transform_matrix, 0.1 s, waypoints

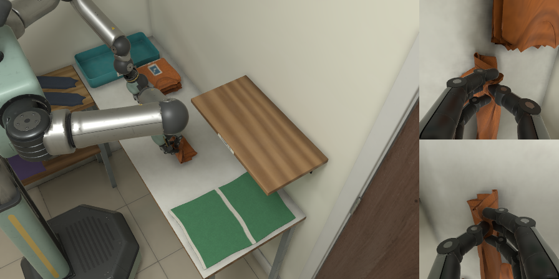R 508 -119 853, 35 -5 -94, -93 7 -35, 0, tips 0 -8 144, 23 0 144, 0 10 148, -23 -2 145. L 539 179 849, 33 0 -95, 94 -8 33, 2, tips 0 7 144, 23 4 144, 0 -13 147, -23 -2 145. Base. Camera 105 -1028 2130, 33 53 -78, 85 -52 1
right matrix: -0.081 -0.935 0.346 0.508 -0.997 0.070 -0.045 -0.119 0.018 -0.348 -0.937 0.853; gripper: 0.000; thumb: 0.000 -0.008 0.144; index: 0.023 0.000 0.144; middle: 0.000 0.010 0.148; ring: -0.023 -0.002 0.145
left matrix: 0.075 0.942 0.327 0.539 0.997 -0.080 0.002 0.179 0.028 0.326 -0.945 0.849; gripper: 0.002; thumb: 0.000 0.007 0.144; index: 0.023 0.004 0.144; middle: 0.000 -0.013 0.147; ring: -0.023 -0.002 0.145
base: 0.000 0.000 0.000

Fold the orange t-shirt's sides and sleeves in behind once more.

right matrix: -0.073 -0.941 0.331 0.508 -0.997 0.059 -0.054 -0.120 0.031 -0.334 -0.942 0.841; thumb: 0.000 0.001 0.139; index: 0.023 -0.001 0.144; middle: 0.000 0.001 0.144; ring: -0.023 -0.004 0.144
left matrix: 0.058 0.944 0.325 0.533 0.998 -0.062 0.001 0.180 0.021 0.325 -0.946 0.837; gripper: 0.000; thumb: 0.000 -0.002 0.140; index: 0.023 0.005 0.144; middle: 0.000 -0.006 0.144; ring: -0.023 0.001 0.144
base: 0.000 0.000 -0.001
